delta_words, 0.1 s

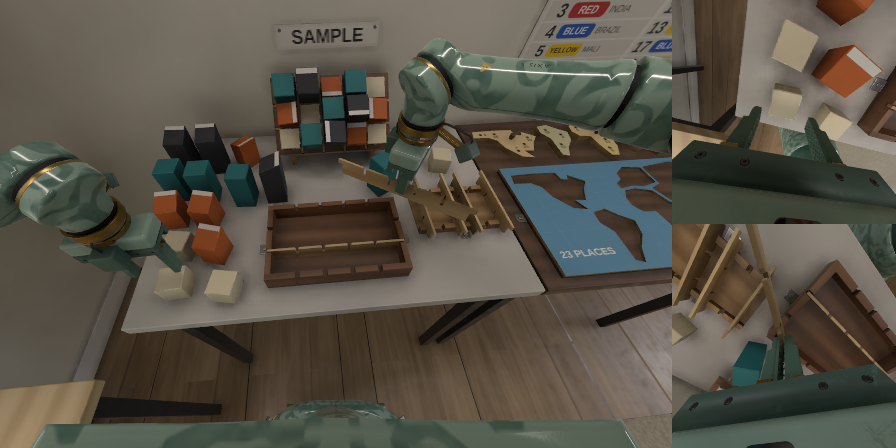R 132 394 369, 1 100 0, -50 1 -87, 4. L -318 428 207, -1 100 0, 99 1 14, 62. Base. Camera 528, 0 82 57, 100 0 0

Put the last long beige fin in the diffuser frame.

R left 60 down 12 near 12 ccw 16 close 4 L right 0 tipaway 0
